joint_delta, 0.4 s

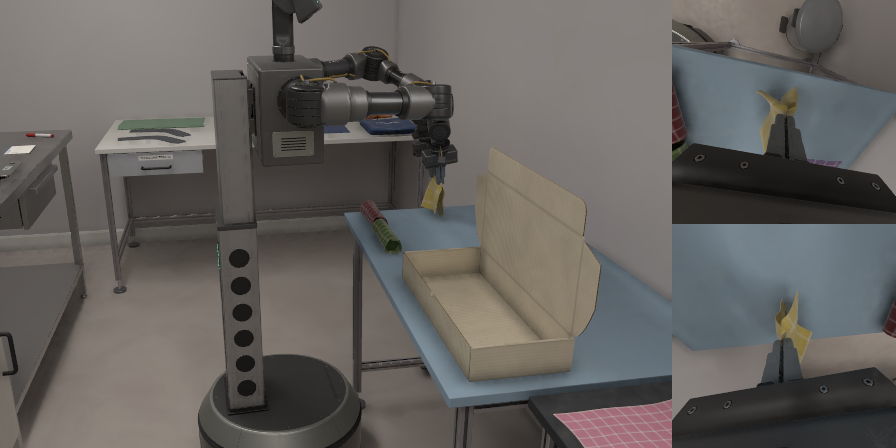R joints 88 -5 -103 68 -59 -2 75, 586 94 139, 17 28 -94, -99 5 -16, 2. L joints 96 25 -114 91 -60 0 63, 591 178 140, 15 -11 -98, 99 -5 16, 2. Torso joints 790. Base. Camera -221 -1989 776, 20 92 -34, 98 -21 -1

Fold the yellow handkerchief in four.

R498510472553554361498501 L486527495555567349493501 B500500500
